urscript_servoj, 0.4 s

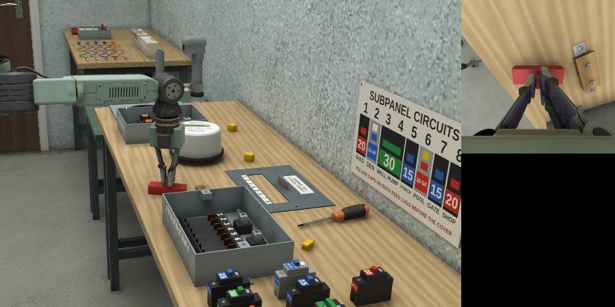R joints 77 105 -92 96 -75 86 -50, 693 -245 866, 1 0 -100, 93 -36 0, 7. Torso joints 618. Base. Camera 498 -1709 1473, 23 91 -34, 97 -23 3
servoj([1.3384, 1.8331, -1.6142, 1.6835, -1.3122, 1.4938, -0.8763])
rq_move(240)
set_torso([0.618])
set_base([0.000, 0.000, 0.0000])

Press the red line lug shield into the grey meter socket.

servoj([1.3276, 1.8836, -1.5551, 1.6580, -1.2555, 1.5517, -0.9019])
rq_move(255)
